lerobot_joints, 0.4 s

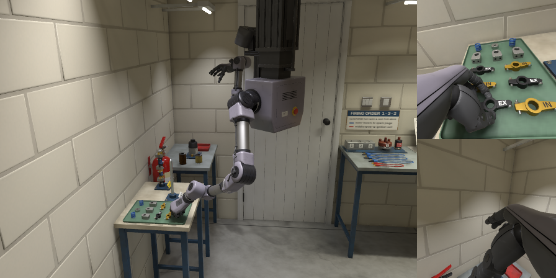R joints 61 -20 117 -5 -110 26, 579 -122 691, 45 50 -74, 89 -24 38, 96, tips 15 -12 123, 26 105 124, 5 106 125, -16 106 122, -40 102 103. L joints -34 25 94 -15 -29 98, 288 446 19, 31 -28 -91, -53 -85 8, 10, tips 14 -29 123, 22 -65 125, 5 -44 72, -11 -40 64, -27 -38 58. Torso joints 681. Base. Camera -1016 1383 912, 71 -64 -28, -67 -74 -2
{"right_j1.pos": 60.9, "right_j2.pos": -19.7, "right_j3.pos": 117.1, "right_j4.pos": -5.4, "right_j5.pos": -110.0, "right_j6.pos": 26.5, "right_grip.pos": 100, "right_thumb_x.pos": 15.0, "right_thumb_y.pos": -12.0, "right_thumb_z.pos": 123.1, "right_index_x.pos": 25.9, "right_index_y.pos": 105.4, "right_index_z.pos": 124.4, "right_middle_x.pos": 5.0, "right_middle_y.pos": 106.3, "right_middle_z.pos": 125.3, "right_ring_x.pos": -16.1, "right_ring_y.pos": 106.2, "right_ring_z.pos": 121.7, "right_little_x.pos": -39.7, "right_little_y.pos": 102.0, "right_little_z.pos": 103.2, "left_j1.pos": -34.2, "left_j2.pos": 24.6, "left_j3.pos": 93.6, "left_j4.pos": -14.7, "left_j5.pos": -29.2, "left_j6.pos": 97.9, "left_grip.pos": 11, "left_thumb_x.pos": 14.1, "left_thumb_y.pos": -29.2, "left_thumb_z.pos": 123.3, "left_index_x.pos": 22.1, "left_index_y.pos": -65.3, "left_index_z.pos": 124.6, "left_middle_x.pos": 5.0, "left_middle_y.pos": -43.5, "left_middle_z.pos": 71.7, "left_ring_x.pos": -11.4, "left_ring_y.pos": -40.1, "left_ring_z.pos": 63.6, "left_little_x.pos": -27.1, "left_little_y.pos": -37.6, "left_little_z.pos": 57.8, "t1.pos": 681.3, "forward.pos": 0.0, "left.pos": 0.0, "turn_left.pos": 0.0}

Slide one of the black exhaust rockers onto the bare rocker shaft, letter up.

{"right_j1.pos": 60.9, "right_j2.pos": -19.7, "right_j3.pos": 117.1, "right_j4.pos": -5.4, "right_j5.pos": -110.0, "right_j6.pos": 26.5, "right_grip.pos": 100, "right_thumb_x.pos": 15.0, "right_thumb_y.pos": -12.0, "right_thumb_z.pos": 123.1, "right_index_x.pos": 25.9, "right_index_y.pos": 105.4, "right_index_z.pos": 124.4, "right_middle_x.pos": 5.0, "right_middle_y.pos": 106.3, "right_middle_z.pos": 125.3, "right_ring_x.pos": -16.1, "right_ring_y.pos": 106.2, "right_ring_z.pos": 121.8, "right_little_x.pos": -39.7, "right_little_y.pos": 102.0, "right_little_z.pos": 103.2, "left_j1.pos": -37.0, "left_j2.pos": 27.4, "left_j3.pos": 99.7, "left_j4.pos": -13.2, "left_j5.pos": -33.0, "left_j6.pos": 99.1, "left_grip.pos": 0, "left_thumb_x.pos": 16.3, "left_thumb_y.pos": -43.8, "left_thumb_z.pos": 119.1, "left_index_x.pos": 21.3, "left_index_y.pos": -50.9, "left_index_z.pos": 120.1, "left_middle_x.pos": 5.0, "left_middle_y.pos": -43.6, "left_middle_z.pos": 66.9, "left_ring_x.pos": -11.4, "left_ring_y.pos": -40.1, "left_ring_z.pos": 58.8, "left_little_x.pos": -27.1, "left_little_y.pos": -37.6, "left_little_z.pos": 55.0, "t1.pos": 681.4, "forward.pos": 0.2, "left.pos": 0.2, "turn_left.pos": 0.0}
